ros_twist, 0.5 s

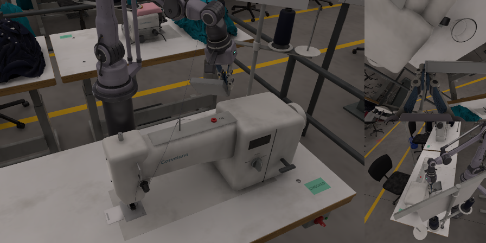R 430 -31 257, 20 21 -96, -98 11 -18, 2. Camera 573 -825 741, -27 74 -62, 94 35 1

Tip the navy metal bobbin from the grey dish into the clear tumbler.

twist: {linear: {x: -0.074, y: -0.046, z: -0.075}, angular: {x: -0.80, y: -0.17, z: 0.10}}
gripper: {position: 0.000}
